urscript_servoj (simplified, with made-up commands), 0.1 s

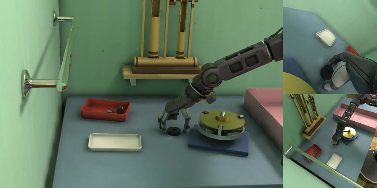R joints 91 54 -119 92 91 -25 -3, 538 -203 812, 0 0 -100, 76 65 0, 49, tips 13 9 105, 20 70 106, 5 71 105, -8 34 55, -18 33 50. Torso joints 611. Base. Camera -118 772 1373, 59 -72 -36, -76 -64 4
servoj([1.5928, 0.9343, -2.0726, 1.6136, 1.5942, -0.4436, -0.0568])
rq_move(99)
set_thumb([0.013, 0.009, 0.105])
set_index([0.020, 0.070, 0.106])
set_middle([0.005, 0.071, 0.105])
set_ring([-0.008, 0.034, 0.055])
set_little([-0.018, 0.033, 0.050])
set_torso([0.611])
set_base([0.000, 0.000, 0.0000])

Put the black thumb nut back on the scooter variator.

servoj([1.5939, 0.9348, -2.0724, 1.6143, 1.5942, -0.4443, -0.0568])
rq_move(130)
set_thumb([0.013, 0.014, 0.105])
set_index([0.020, 0.065, 0.106])
set_middle([0.005, 0.066, 0.105])
set_base([0.000, 0.000, 0.0002])
